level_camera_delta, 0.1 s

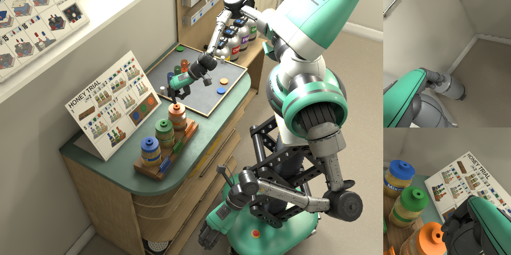R -70 1095 1130, -16 99 -7, -97 -17 -19, 0, tips 22 45 81, 17 52 126, 6 43 74, -10 40 67, -23 39 60. L 71 1114 550, 1 100 -1, 79 0 61, 96, tips 15 12 123, 21 -106 124, 4 -106 125, -12 -107 122, -28 -104 102. Base. Camera 2083, 0 74 67, 100 1 0

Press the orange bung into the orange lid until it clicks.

R501497502497496508500t500500500i501497499m500500500r500500498l500500500 L500500500 B500500500
